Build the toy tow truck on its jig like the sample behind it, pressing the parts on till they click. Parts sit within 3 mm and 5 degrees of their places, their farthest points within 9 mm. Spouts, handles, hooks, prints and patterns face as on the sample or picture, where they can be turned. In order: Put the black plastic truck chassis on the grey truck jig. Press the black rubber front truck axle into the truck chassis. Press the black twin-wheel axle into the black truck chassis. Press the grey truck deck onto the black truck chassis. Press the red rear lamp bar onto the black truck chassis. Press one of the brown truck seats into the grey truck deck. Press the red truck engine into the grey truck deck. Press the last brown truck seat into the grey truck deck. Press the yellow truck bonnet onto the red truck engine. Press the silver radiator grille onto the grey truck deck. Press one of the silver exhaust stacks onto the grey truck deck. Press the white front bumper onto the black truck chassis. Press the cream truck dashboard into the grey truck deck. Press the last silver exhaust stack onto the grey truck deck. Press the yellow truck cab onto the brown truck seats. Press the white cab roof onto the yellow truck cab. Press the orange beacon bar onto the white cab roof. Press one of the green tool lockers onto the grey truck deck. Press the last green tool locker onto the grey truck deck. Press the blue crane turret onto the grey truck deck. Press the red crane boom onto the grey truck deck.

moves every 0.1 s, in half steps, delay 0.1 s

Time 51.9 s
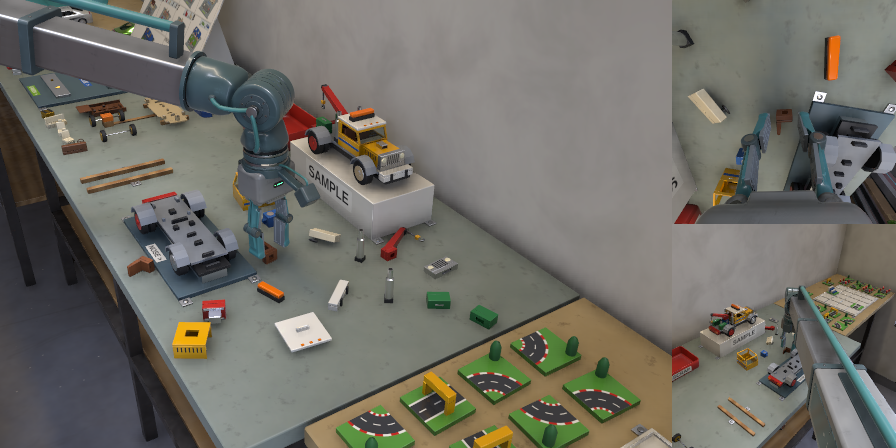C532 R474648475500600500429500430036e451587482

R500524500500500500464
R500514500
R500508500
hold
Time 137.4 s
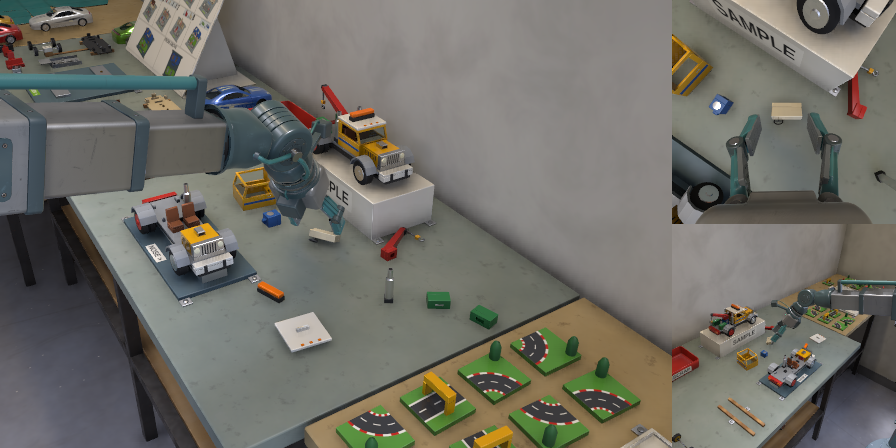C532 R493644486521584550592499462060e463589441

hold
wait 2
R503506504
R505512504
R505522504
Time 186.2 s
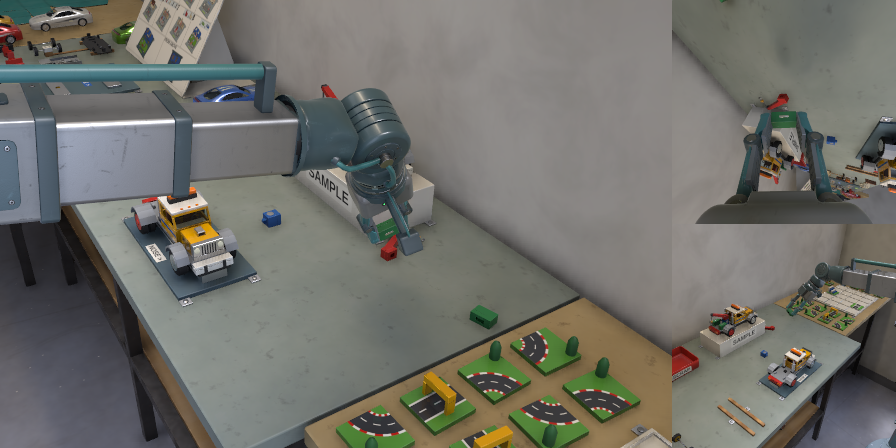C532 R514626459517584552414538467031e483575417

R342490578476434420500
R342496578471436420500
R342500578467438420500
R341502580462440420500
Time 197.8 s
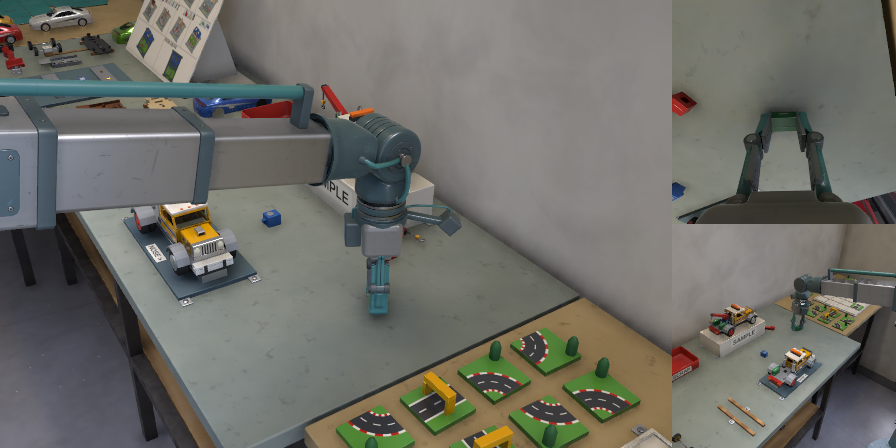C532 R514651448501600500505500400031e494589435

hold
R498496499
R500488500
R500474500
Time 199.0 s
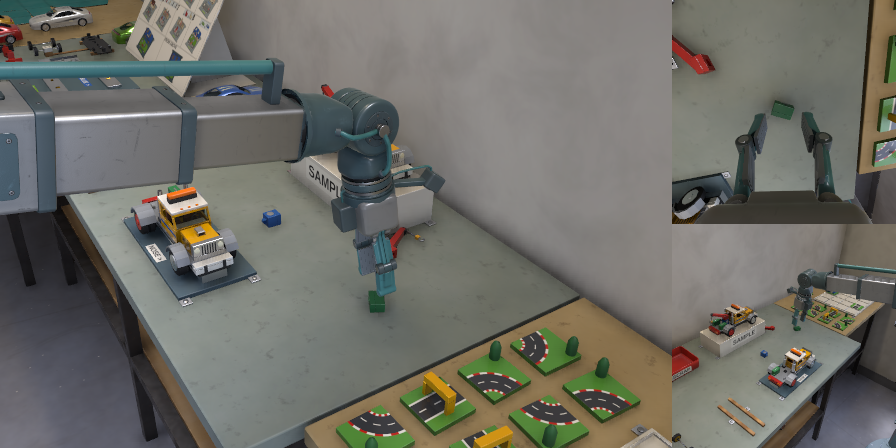C532 R514642448515599500546493412045e485582434

R496500500474400466500
R496500500470402466500
R494502499463402465500
R494502499459404465500
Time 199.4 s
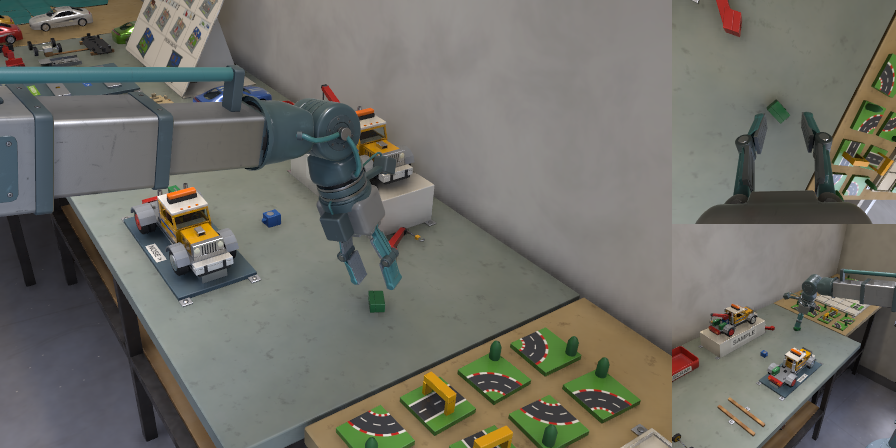C532 R513642448534594501583470453045e474584433

R494502499454408465500
R496502500450410465500
R496502500446412464500
R496502500442414464500
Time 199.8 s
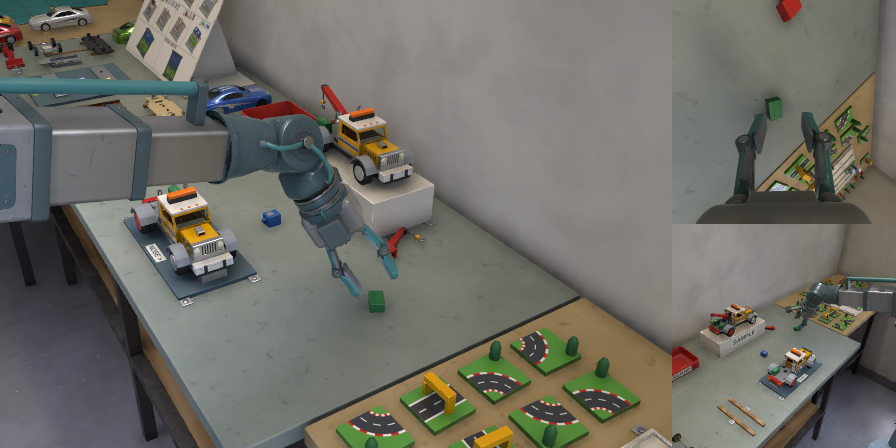C532 R512643448552586501585448511045e464588432

R496502500437418464500
R495500502433422464500
R496502500428426464500
R496502500427430463500
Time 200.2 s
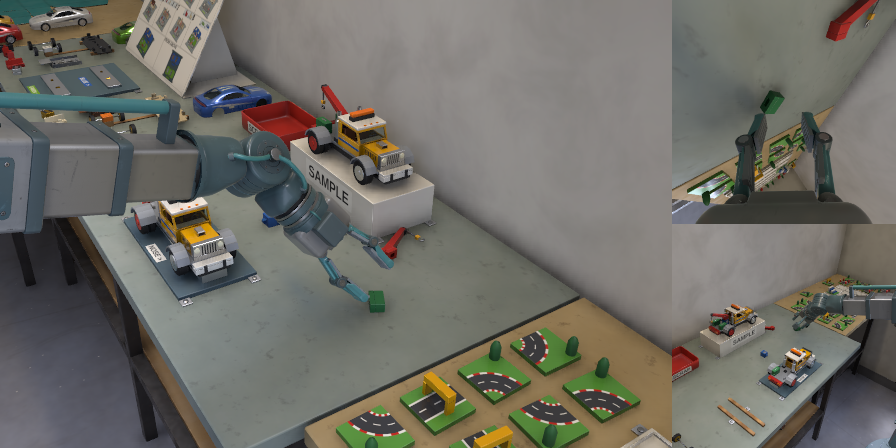C532 R511643448568573503554447565045e455594431

R496504500426436465500
R496502500428442466500
R497502501437452470500
R497502501449464476500
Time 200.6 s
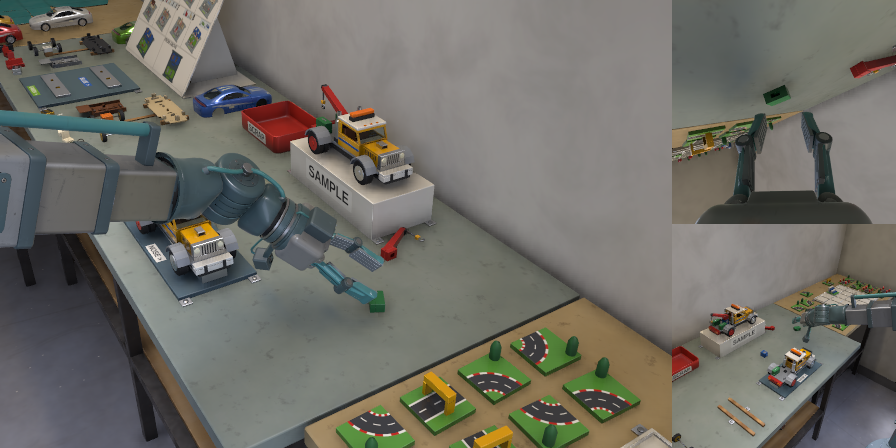C532 R511644448581559503514476596045e448601430

R498504499467478485500
R500506500482488491500
R500514500
R500520500
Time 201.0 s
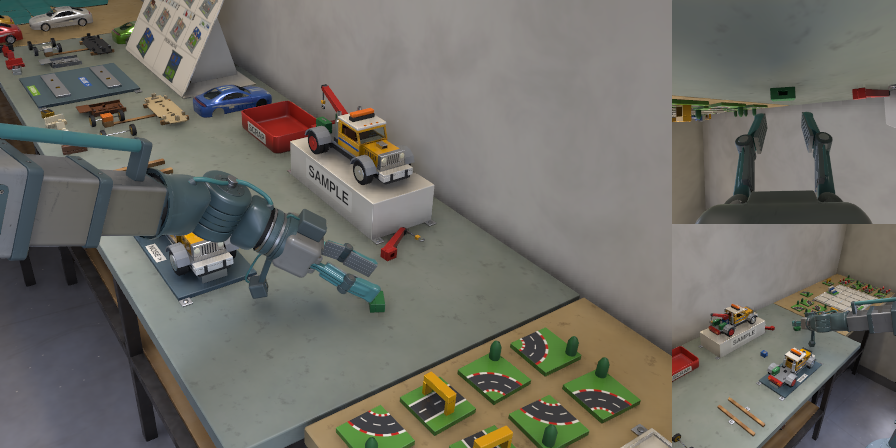C532 R510644448586551504496499600045e445605429

hold
hold
hold
R500502500
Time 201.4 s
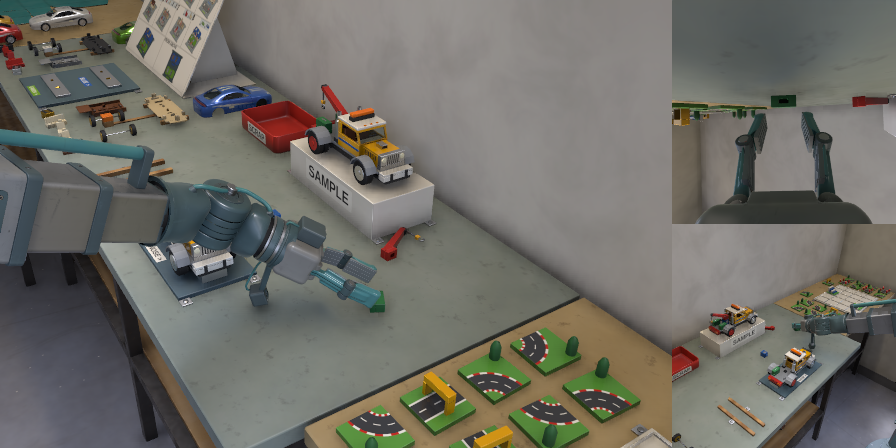C532 R510647448586550504495500600045e445607430

hold
hold
R500510500
R500518500
R500526500
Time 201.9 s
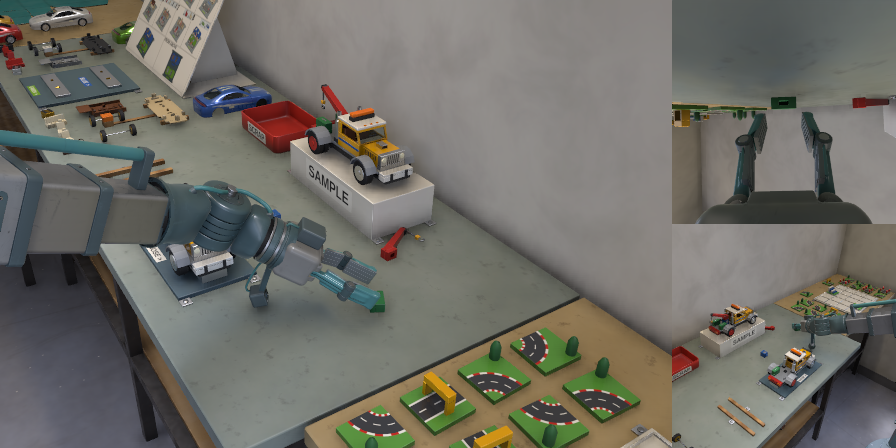C532 R510647448586550504495500600045e445608430

R500526500
R500520500
hold
hold
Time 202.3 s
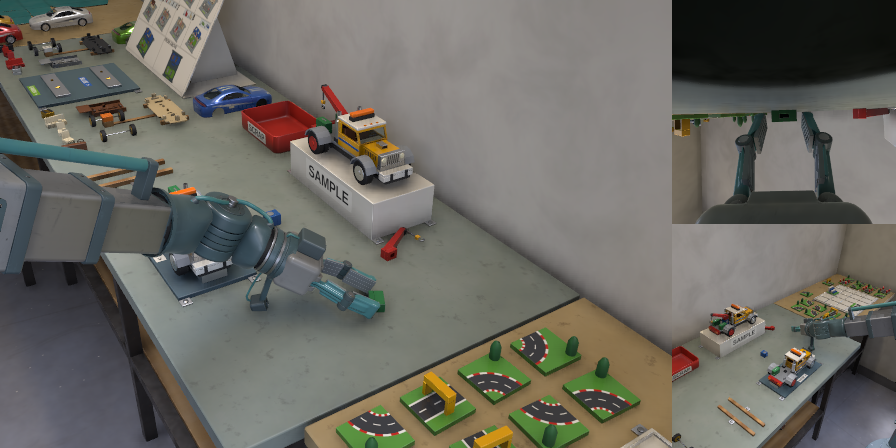C532 R510651448586550504495500600045e445611430

hold
R500500500500500500460
R500500500500500500460
R500500500500500500460
R500500500500500500460
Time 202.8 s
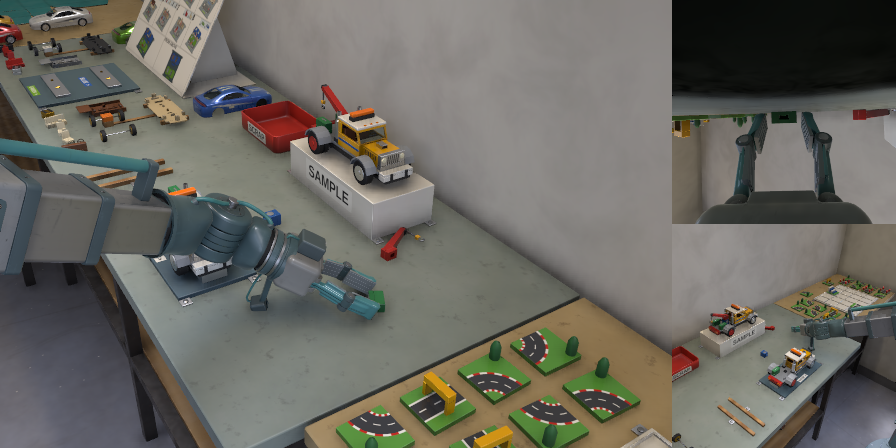C532 R510652448586550504495500600037e445612430

R500500500500500500468
hold
hold
hold
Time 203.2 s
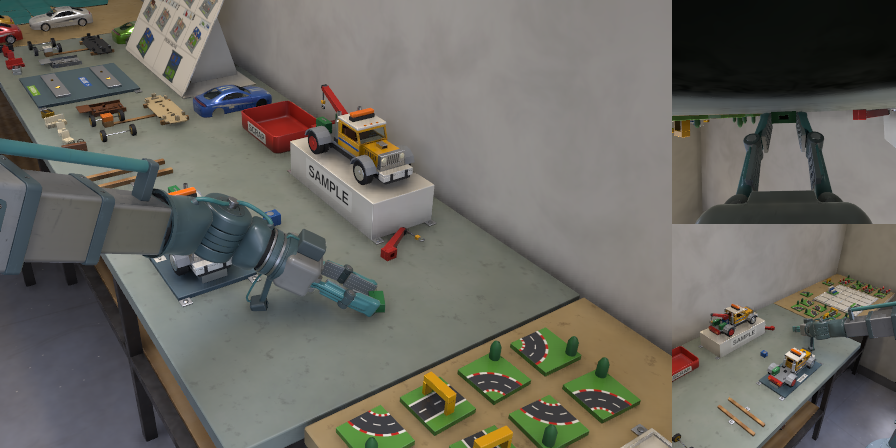C532 R510652448586550504495500600031e445612430

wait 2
R500490500
R497474501499500502500
R487446509497500507500
R469422519492498516500
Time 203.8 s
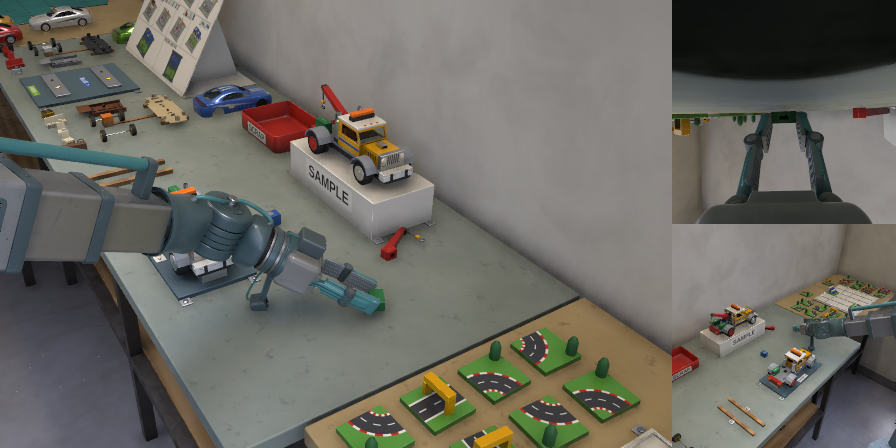C532 R510650448586550504495500600031e445611430

R443402537484496530500
R416390551478494543500
R391388568474492554500
R375394578472488564500
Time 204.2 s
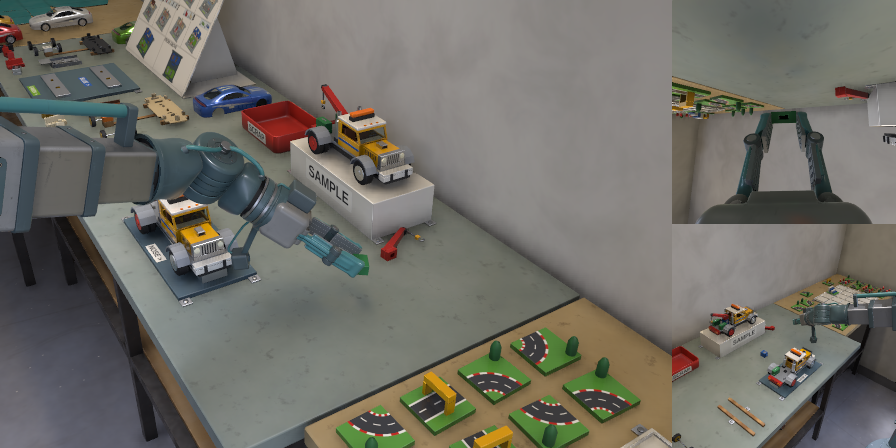C532 R503635453578562501494507600031e442592435

R365416585473486571500
R364438586472484573500
R364464586474484574500
R365482585477484573500
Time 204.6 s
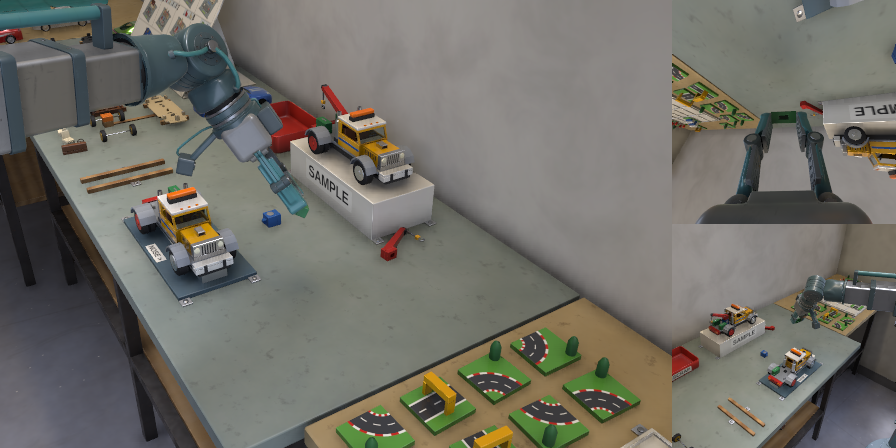C532 R481620466550586494482518597031e438569449

R365494585478484574500
R367498585480482575500
R367500585482482576500
R368502584484482576500
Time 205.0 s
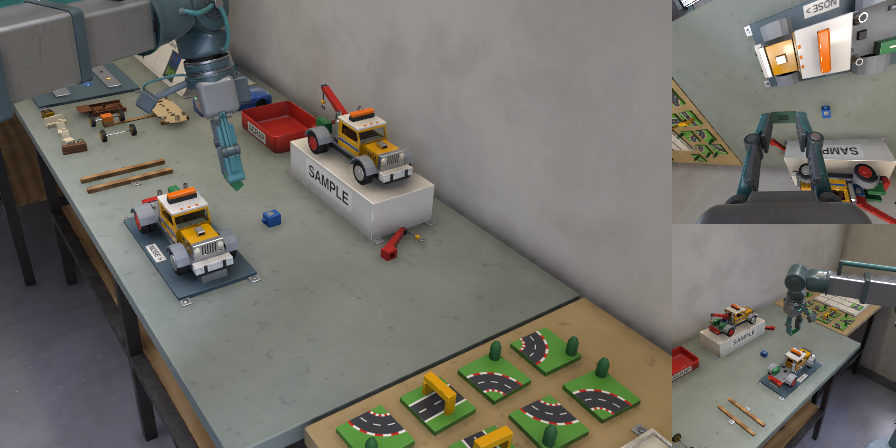C532 R459618480513598485465519592031e439561467

R375508578487484574500
R386520572488486567500
R408542559492490554500
R433564544494494541500
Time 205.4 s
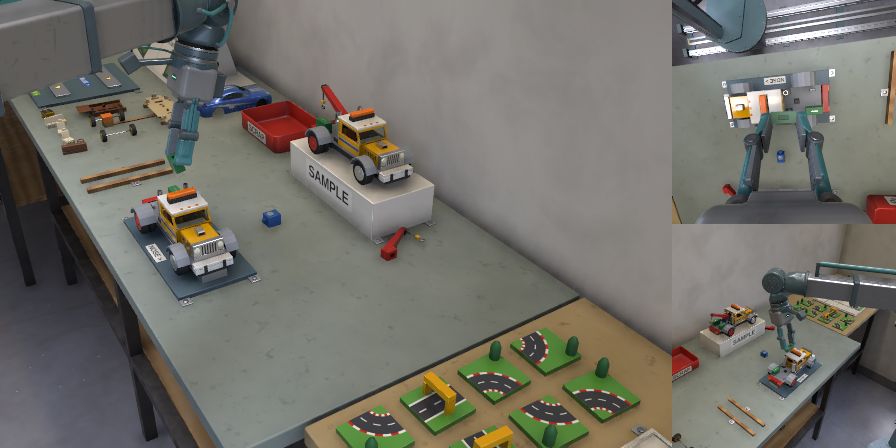C532 R437618493474594476450508586031e440564485

R459582525497498525500
R479586512
R491572505500500504500
R497550501
